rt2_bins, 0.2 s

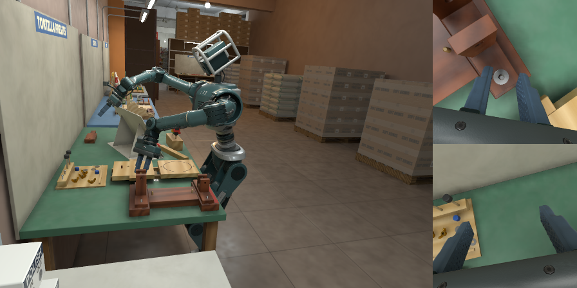R 642 -94 1067, 65 -2 -76, -4 -100 0, 82. L 457 365 906, 29 26 -92, 69 -72 2, 30. Base. Camera 505 1506 1387, -30 -91 -29, -95 29 8

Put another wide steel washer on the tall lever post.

0 128 128 128 128 128 128 65 135 119 129 128 130 121 178 128 128 128
